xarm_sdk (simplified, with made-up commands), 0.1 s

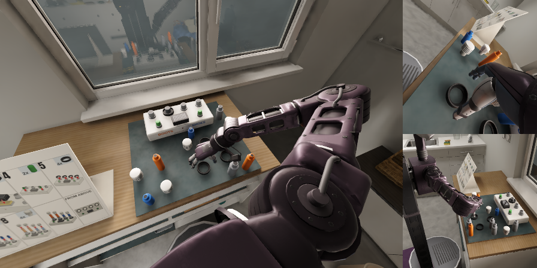R 332 -222 64, 0 0 -100, 44 90 0, 81, tips 12 -7 104, 20 86 105, 5 86 105, -8 33 56, -17 33 50. Base. Head -37 51. Camera 132 -58 594, 49 -37 -79, -60 -80 0
arm.set_servo_cartesian([332.1, -221.6, 63.7, 180.0, -0.1, 153.6])
arm.set_gripper_position(850)
arm.move_thumb(12.3, -7.3, 104.0)
arm.move_index(19.9, 85.7, 105.2)
arm.move_middle(5.2, 86.2, 105.3)
arm.move_ring(-8.2, 33.4, 55.8)
arm.move_little(-17.5, 32.5, 50.3)
base.move(0.0, 0.0, 0.0)
head.move(-36.9, 51.3)

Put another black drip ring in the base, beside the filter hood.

arm.set_servo_cartesian([332.4, -222.0, 58.4, 179.8, -0.1, 154.1])
arm.set_gripper_position(767)
arm.move_thumb(12.3, -0.3, 104.0)
arm.move_index(19.9, 79.7, 105.2)
arm.move_middle(5.2, 81.2, 105.3)
arm.move_ring(-8.2, 33.5, 55.8)
arm.move_little(-17.2, 32.4, 50.3)
